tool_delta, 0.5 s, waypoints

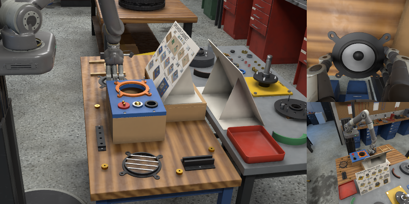R -167 816 1754, 0 100 -1, 19 -1 -98, 145, tips 0 -83 177, 30 78 179, 0 85 177, -30 79 179. Base. Camera 1694, 2 47 88, 100 -5 0

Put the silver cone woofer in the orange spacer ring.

R542562375500500500485t500549502i500477503m500470505r500475503 B500500500
